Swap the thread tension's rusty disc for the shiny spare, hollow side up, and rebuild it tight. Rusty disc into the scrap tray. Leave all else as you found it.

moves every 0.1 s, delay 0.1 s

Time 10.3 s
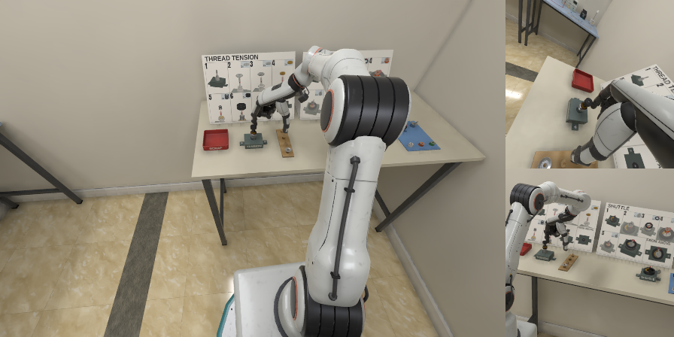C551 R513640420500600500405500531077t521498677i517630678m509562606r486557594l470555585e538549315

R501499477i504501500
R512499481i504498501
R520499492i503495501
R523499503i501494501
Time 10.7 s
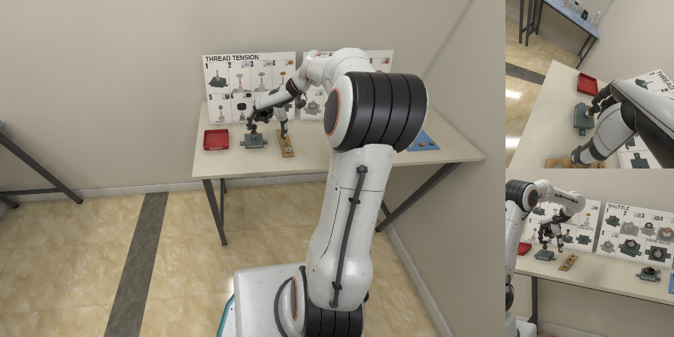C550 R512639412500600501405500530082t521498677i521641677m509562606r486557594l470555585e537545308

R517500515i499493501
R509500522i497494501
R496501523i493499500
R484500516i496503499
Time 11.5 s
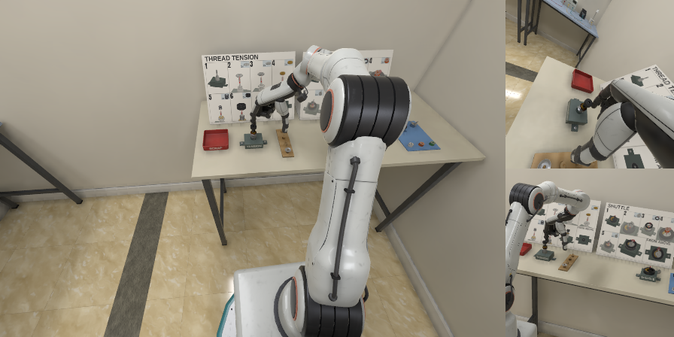C551 R512639420500600500405500531078t521498677i517634678m509562606r486557594l470555585e537549314

R507498479i504500500
R517499486i503497501
R522499498i501496501
R521500509i500494501
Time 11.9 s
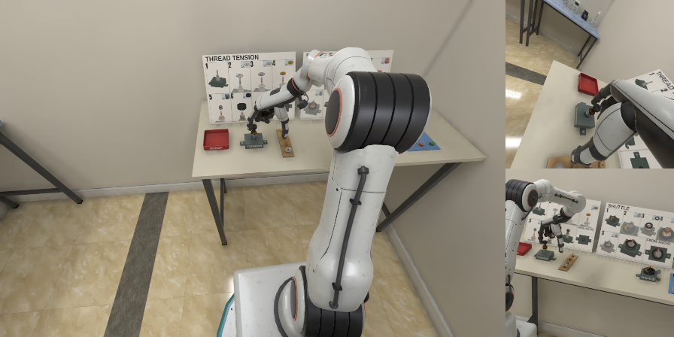C550 R512639412500600501405500530082t521498677i522641677m509562606r486557594l470555585e538544307

R513500519i497493501
R504500524i495494501
R491501523i493501499
R479500512i495505499
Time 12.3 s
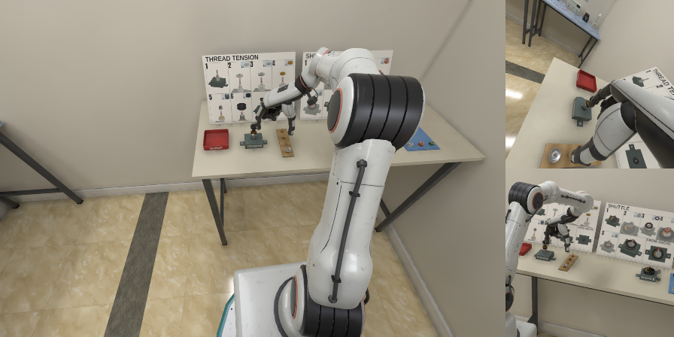C550 R519639418499600501404499528076t521498677i524628679m509562606r486557594l470555585e540548314

R472499500i496510498
R471499491i499511498
R480498490i502508499
R494498496i502502500
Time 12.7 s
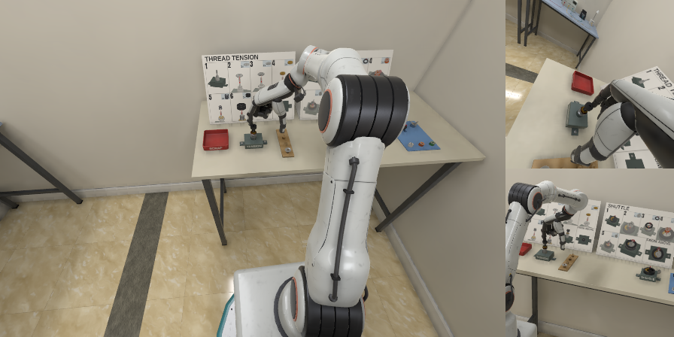C551 R509639419500600500405500531079t521498677i518635678m509562606r486557594l470555585e537548314

Ri502499501
Ri502497501
R501499498
R506500489
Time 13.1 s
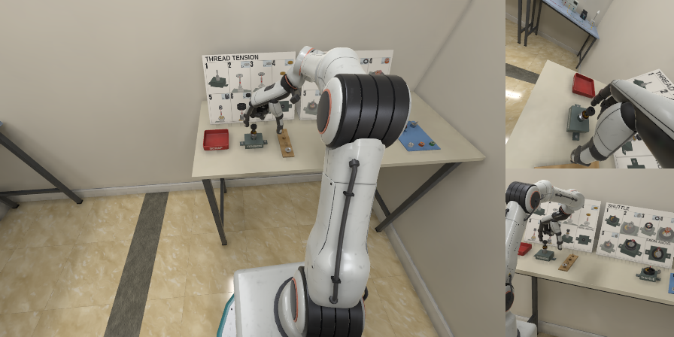C551 R508639418500600500405500530079t521498677i521636678m509562606r486557594l470555585e536548313

R512500480500501501500
R518500482
R521499490
R521499502i499496500
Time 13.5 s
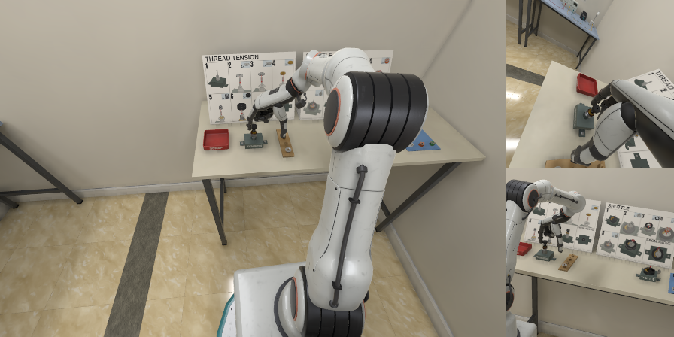C550 R512639412499600501405499531080t521498677i522638678m509562606r486557594l470555585e537545308

R518500512499500499500i497496500
R509500520
R498500522i496503499
R487499516
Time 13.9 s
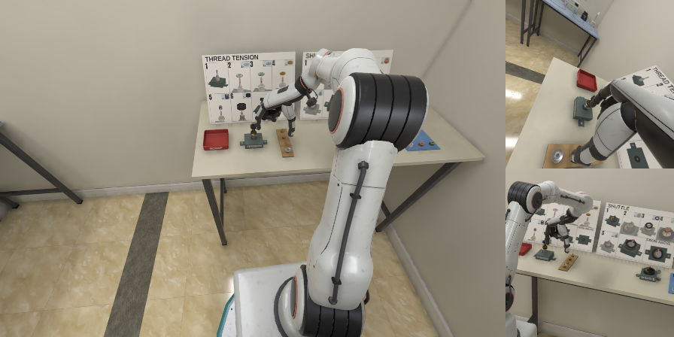C550 R519639416499600500405499530076t521498677i522629679m509562606r486557594l470555585e540547312

R479499508i499505499
R475499498i501505500
R474499492
R478498494i502501500
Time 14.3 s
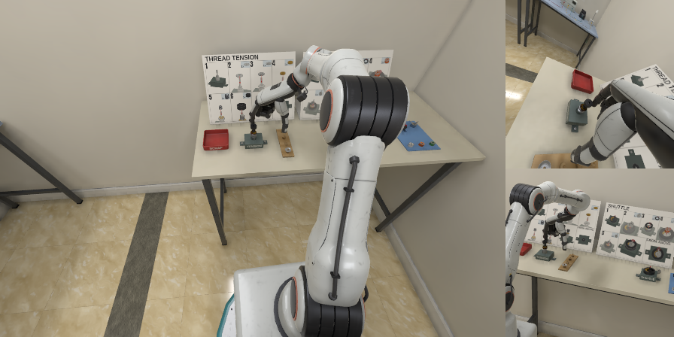C551 R512639420500600499405500531080t521498677i519636677m509562606r486557594l470555585e537549315

R483499501t500502500i501497500
R487500505t500508500i501491500
R488500505t500511500i501487500
R490500504t499511500i500487500
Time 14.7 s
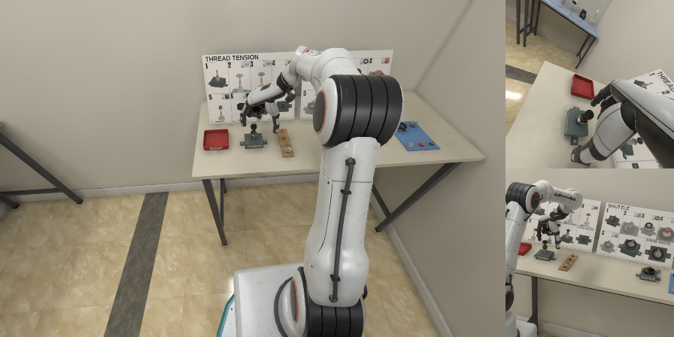C551 R504639420500600499405500531075t522501677i521632678m509562606r486557594l470555585e535549315

R491501503t500511500i500487500
R492502502t500510500i500487495
R494502502t500509499i500488489
R496502501t500508494i502488481
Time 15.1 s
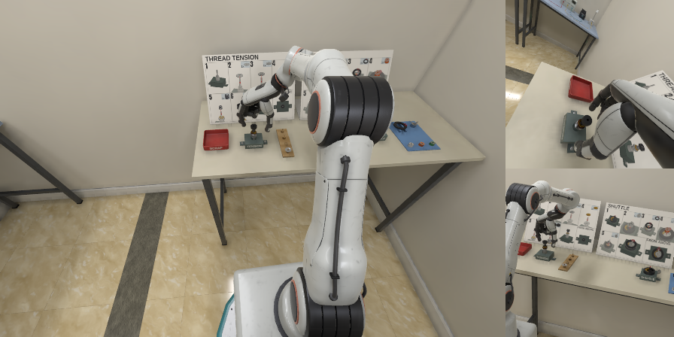C551 R499640422500600499405500531051t521515677i521614677m509562606r486557594l470555585e533550316

R498502500t500509486i502489484
R500502499t501508484i502490491
R501503499t500503491i500497498
R501503500t501506491i500497500
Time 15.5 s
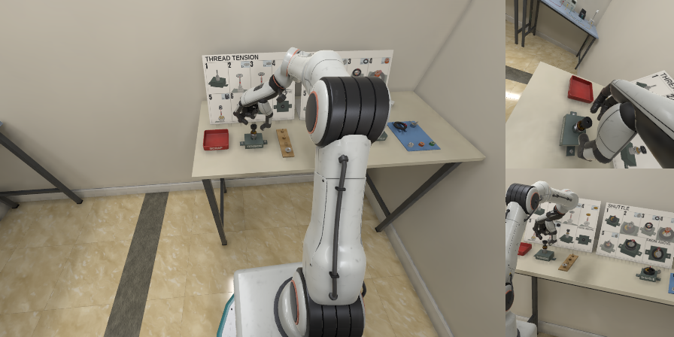C551 R498641422500600500405500531030t522528664i524598657m509562606r486557594l470555585e533551317

R500503500t502510494i500498500
R500503499t500502501i500497499m500500499r500500499l501500499
R500503498t500498499i500499500m501500500r499500500
Rt500500498m500500501
